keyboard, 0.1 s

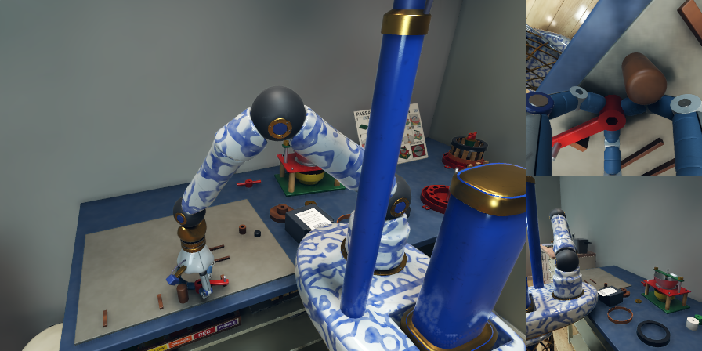R -172 673 622, 0 100 0, -58 0 81, 18, tips 0 -18 131, 12 9 131, -17 7 131. Base. Camera 686, 0 47 88, 100 0 0

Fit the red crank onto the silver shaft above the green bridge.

> x15
